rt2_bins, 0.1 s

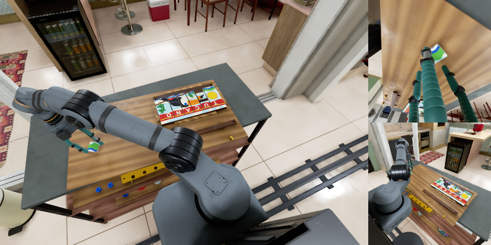R 509 381 64, -11 -22 -97, 46 85 -25, 71. Base. Camera 6 141 767, 52 -22 -82, -39 -92 0

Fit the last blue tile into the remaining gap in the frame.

0 128 128 126 128 128 128 113 128 128 128
